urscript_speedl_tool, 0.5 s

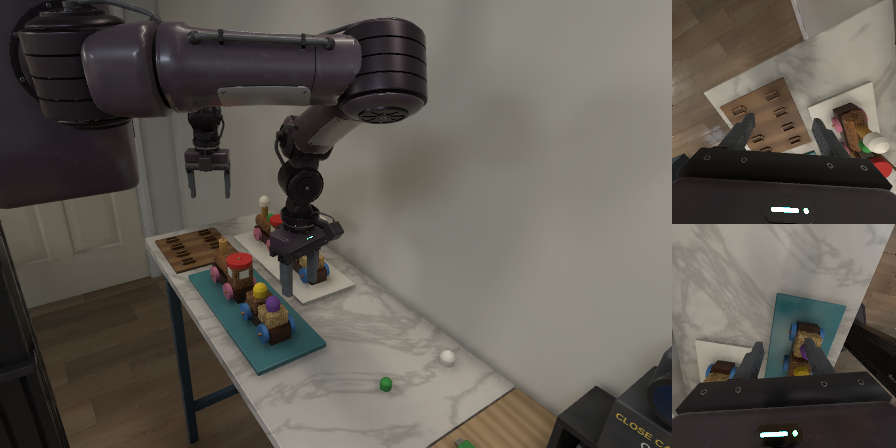R -50 478 730, 0 100 0, -64 0 -77, 57. L -325 469 1145, 0 100 -1, 100 0 9, 80. Base. Camera 604, 2 43 90, 100 -4 0

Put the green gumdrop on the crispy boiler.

speedl(in_tool([0.238, 0.000, 0.059, 0.00, -0.01, -0.01]), a=5) # right
rq_move(137) # right
speedl(in_tool([-0.001, 0.000, 0.000, 0.00, 0.00, 0.00]), a=5) # left
rq_move(69) # left
set_base([0.000, 0.000, 0.000])
